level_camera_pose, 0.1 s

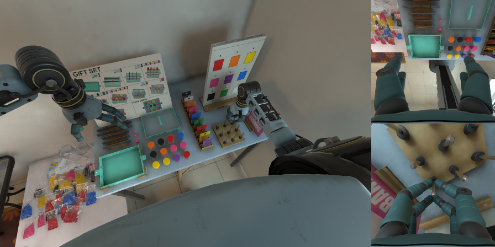R 259 683 425, 0 100 0, -98 0 19, 1, tips 19 -7 131, 19 10 131, -19 6 130, -19 -6 130. L -264 412 224, 0 100 0, 95 0 32, 112, tips 19 66 131, 19 -66 131, -19 -66 131, -19 66 131. Base. Camera 724, 0 87 50, 100 0 0
R565671356500600500402500519001t500500500i500500500m500500500r500500500 L434603306500600500595500532112t500500500i500500500m500500500r500500500 B500500500

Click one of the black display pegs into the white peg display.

R565666356500600500402500519001t500521488i500469481m500473482r500527482
